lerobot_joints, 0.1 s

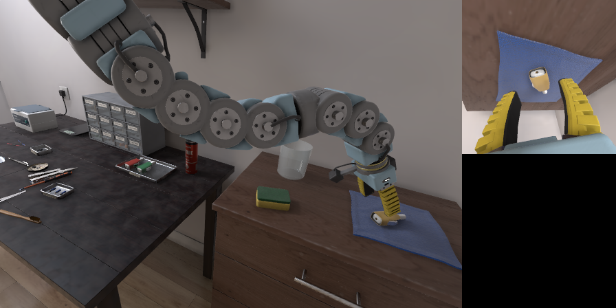R joints -15 12 9 17 13 -24 4, 824 58 187, 53 5 -85, -8 100 1, 63. Torso joints 501. Base. Camera 364 -373 514, 12 90 -42, 99 -10 8
{"j1.pos": -15.4, "j2.pos": 12.0, "j3.pos": 8.9, "j4.pos": 16.8, "j5.pos": 13.4, "j6.pos": -24.1, "j7.pos": 4.1, "grip.pos": 68, "t1.pos": 500.7, "forward.pos": 0.0, "left.pos": 0.0, "turn_left.pos": 0.0}

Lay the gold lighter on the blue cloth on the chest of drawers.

{"j1.pos": -16.4, "j2.pos": 9.9, "j3.pos": 11.1, "j4.pos": 20.4, "j5.pos": 16.3, "j6.pos": -26.5, "j7.pos": 8.0, "grip.pos": 67, "t1.pos": 500.2, "forward.pos": -0.1, "left.pos": -0.1, "turn_left.pos": 0.0}
